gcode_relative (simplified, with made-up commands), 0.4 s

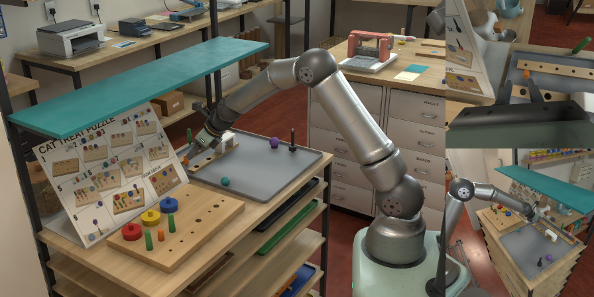R 663 -283 69, 63 -12 -77, -18 -98 0, 34. Base. Camera 192 1165 832, 22 -87 -44, -97 -22 -5

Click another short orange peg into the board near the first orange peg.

G91 G1 X10.9 Y-17.8 Z-8.2 A0.1 B-0.2 C0.9 S34.3
